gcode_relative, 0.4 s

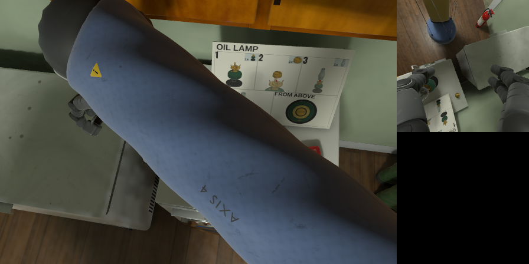R 685 6 531, -22 26 -94, 24 95 20, 123, tips 0 -75 177, 15 71 178, -15 71 178. Camera 541 -243 1113, 31 16 -94, 30 -95 -6

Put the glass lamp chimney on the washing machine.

G91 G1 X-1.9 Y-79.2 Z12.1 A12.8 B9.6 C-6.6 S95.3
M100 (thumb) 0.0 10.8 0.5
M100 (index) 0.0 -14.1 -0.4
M100 (middle) 0.0 -14.1 -0.4
